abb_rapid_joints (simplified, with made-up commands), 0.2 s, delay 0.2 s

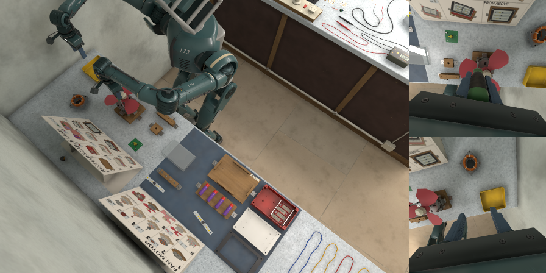R joints 131 53 -119 90 -66 95 22, 471 -323 295, 1 0 -100, 18 -98 0, 56. L joints 108 6 -92 78 107 -93 73, 454 -40 250, 0 0 -100, 0 -100 0, 29. Torso joints 367. Base. Camera 599 780 1422, -25 -31 -92, -77 64 0
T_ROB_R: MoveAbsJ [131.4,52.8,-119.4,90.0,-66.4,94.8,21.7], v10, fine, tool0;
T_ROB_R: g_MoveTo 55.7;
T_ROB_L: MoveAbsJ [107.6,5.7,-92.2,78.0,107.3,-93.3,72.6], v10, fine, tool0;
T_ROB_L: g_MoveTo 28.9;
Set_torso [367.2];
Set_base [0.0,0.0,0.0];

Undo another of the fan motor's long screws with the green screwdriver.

T_ROB_R: MoveAbsJ [131.4,52.6,-119.4,89.7,-66.3,94.9,21.6], v10, fine, tool0;
T_ROB_L: MoveAbsJ [111.1,5.7,-96.9,78.6,111.5,-89.8,125.4], v100, fine, tool0;
T_ROB_L: g_MoveTo 1.0;
Set_torso [365.7];
Set_base [0.0,0.1,0.0];
